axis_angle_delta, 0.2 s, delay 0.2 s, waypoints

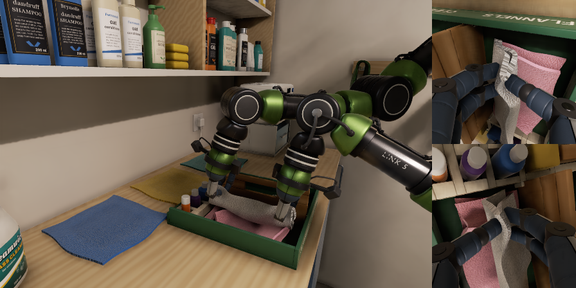R 625 153 96, 22 -46 -86, -14 -89 44, 1, tips 0 -10 143, 12 7 146, -12 11 145. L 460 159 88, 17 -46 -87, 12 89 -45, 2, tips 0 9 143, 12 -11 146, -12 -9 146. Base. Camera 371 696 386, 43 -86 -27, -89 -45 2

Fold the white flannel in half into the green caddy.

right position: 0.0 0.8 -0.4; rotation: -0.52 0.83 0.22 0.6; gripper: 0.0; thumb: 0.0 0.7 -0.3; index: 0.0 -1.0 -0.4; middle: 0.0 -0.5 -0.2
left position: 0.0 0.8 -0.4; gripper: 0.0; thumb: 0.0 -0.7 -0.3; index: 0.0 0.8 -0.3; middle: 0.0 0.8 -0.4
